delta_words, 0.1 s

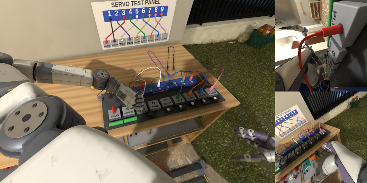R 351 419 120, -76 53 37, 51 15 85, 96, tips 15 -12 123, 21 106 124, 4 106 125, -13 107 122, -28 104 102. L 29 459 323, 81 50 31, -38 4 92, 2, tips 19 -35 106, 18 -57 108, 7 -46 62, -10 -43 56, -22 -42 51. Base. Head 40 50. Camera 525, 0 77 64, 100 0 0

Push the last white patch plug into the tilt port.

R right 0t500500500 L down 1 tipaway 0 close 2t500494497i501506497m500500500r500500500l501501501 B500500500 E499500
